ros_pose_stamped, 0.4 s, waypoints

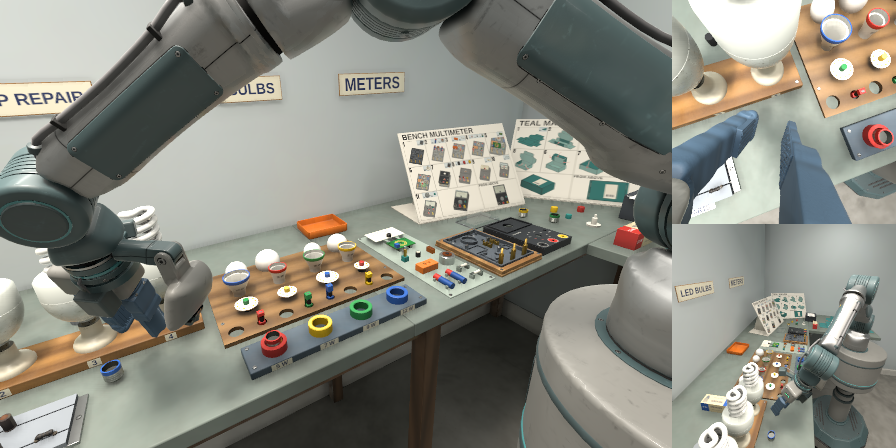R 444 563 84, 38 -15 -91, -56 -82 -10, 33. Base. Camera -42 502 385, 82 -43 -37, -48 -87 -6
pose: {position: {x: 0.4443, y: 0.5632, z: 0.0843}, orientation: {x: 0.932, y: -0.298, z: 0.206, w: 0.013}}
gripper: {position: 0.0331}
base: {forward: 0.0000, left: 0.0000, turn_left: 0.000}

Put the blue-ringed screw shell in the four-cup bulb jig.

pose: {position: {x: 0.4647, y: 0.6044, z: 0.0751}, orientation: {x: 0.944, y: -0.145, z: 0.295, w: 0.034}}
